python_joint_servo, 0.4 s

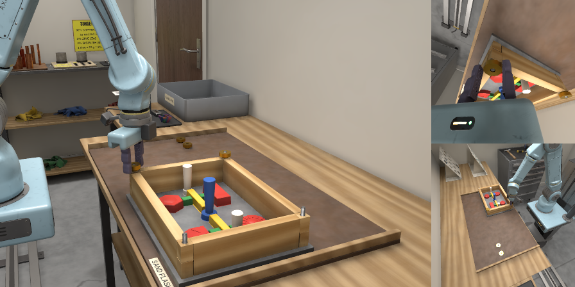R joints 6 20 -13 139 6 26 10, 373 -95 101, 1 1 -100, 73 68 1, 37. Torso joints 519. Base. Camera 161 -979 445, 39 86 -32, 91 -41 1
arm.servo_j([0.109, 0.346, -0.222, 2.423, 0.109, 0.445, 0.181])
arm.gripper.move(0.037)
torso.move(0.519)
base.move(0.000, 0.000, 0.000)

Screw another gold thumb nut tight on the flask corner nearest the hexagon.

arm.servo_j([0.322, 0.319, 0.028, 2.467, -0.107, 0.406, -0.471])
